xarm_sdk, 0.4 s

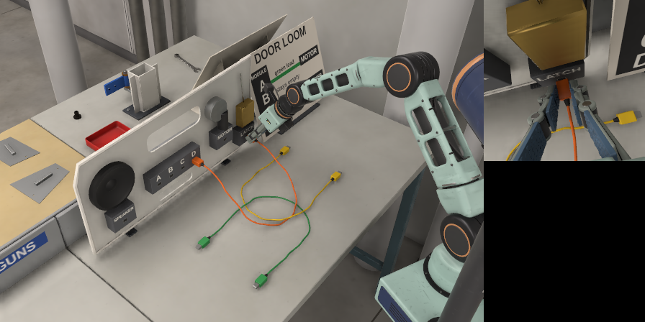R 737 154 102, 53 23 -82, 39 -92 0, 19. Base. Camera -403 759 1113, 68 -33 -65, -44 -90 0
arm.set_servo_cartesian([737.0, 154.3, 102.3, -179.7, -35.3, 23.0])
arm.set_gripper_position(116)
base.move(0.0, 0.0, 0.0)

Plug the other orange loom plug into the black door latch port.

arm.set_servo_cartesian([753.1, 161.3, 102.2, -179.8, -36.2, 23.1])
arm.set_gripper_position(1)
base.move(0.2, 0.0, 0.0)
